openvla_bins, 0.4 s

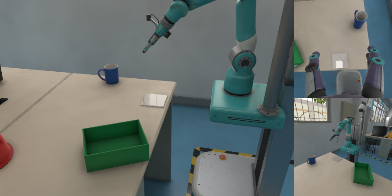R 7 -239 1232, -58 62 53, 26 -48 84, 106, tips 0 -63 122, 10 62 123, -10 62 123. Camera 1429, -3 -87 -49

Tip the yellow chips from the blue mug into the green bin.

86 130 194 128 129 129 255 128 128 128 128 128 128 128 128 128
